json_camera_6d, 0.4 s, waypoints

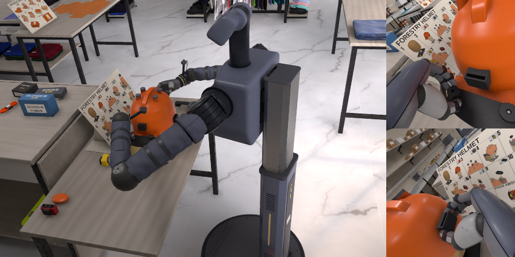R -159 -165 1876, -24 71 -66, -96 -9 26, 29, tips 15 24 124, 24 68 126, 6 68 125, -10 43 56, -22 42 51. L -280 26 1673, 22 63 74, 50 58 -64, 26, tips 17 -28 124, 24 -69 125, 6 -68 125, -10 -41 57, -22 -41 51. Base. Camera 1163, -9 -81 -58
{"right": {"position": [-0.159, -0.165, 1.876], "rotation": [-0.131, -0.694, -0.708, -0.961, -0.085, 0.261], "gripper": 0.029, "thumb": [0.015, 0.024, 0.124], "index": [0.024, 0.068, 0.126], "middle": [0.006, 0.068, 0.125], "ring": [-0.010, 0.043, 0.056], "little": [-0.022, 0.042, 0.051]}, "left": {"position": [-0.280, 0.026, 1.673], "rotation": [0.837, -0.512, 0.193, 0.503, 0.580, -0.641], "gripper": 0.026, "thumb": [0.017, -0.028, 0.124], "index": [0.024, -0.069, 0.125], "middle": [0.006, -0.068, 0.125], "ring": [-0.010, -0.041, 0.057], "little": [-0.022, -0.041, 0.051]}, "base": [0.000, 0.000, 0.000]}

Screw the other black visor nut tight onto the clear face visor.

{"right": {"position": [-0.160, -0.166, 1.876], "rotation": [-0.129, -0.694, -0.709, -0.962, -0.086, 0.260], "gripper": 0.014, "thumb": [0.019, 0.067, 0.104], "index": [0.021, 0.043, 0.116], "middle": [0.005, 0.046, 0.115], "ring": [-0.011, 0.043, 0.056], "little": [-0.022, 0.042, 0.051]}, "left": {"position": [-0.279, 0.025, 1.675], "rotation": [0.325, -0.741, 0.587, 0.945, 0.235, -0.227], "gripper": 0.016, "thumb": [0.016, -0.036, 0.122], "index": [0.023, -0.063, 0.124], "middle": [0.006, -0.064, 0.123], "ring": [-0.010, -0.041, 0.063], "little": [-0.021, -0.039, 0.057]}, "base": [0.000, 0.000, 0.001]}
